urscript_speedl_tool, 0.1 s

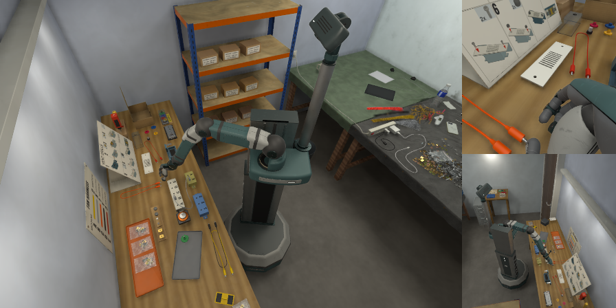R -459 1273 924, -35 83 -44, -50 23 83, 15, tips 18 26 106, 17 68 107, 6 43 74. Base. Camera 1311, 0 75 67, 100 0 0

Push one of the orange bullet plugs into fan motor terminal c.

speedl(in_tool([0.054, 0.012, 0.068, 0.06, -0.01, -0.07]), a=5)
rq_move(214)
set_thumb([0.000, 0.000, 0.000])
set_index([0.000, 0.000, 0.000])
set_middle([0.000, 0.000, 0.000])
set_base([0.000, 0.000, 0.00])
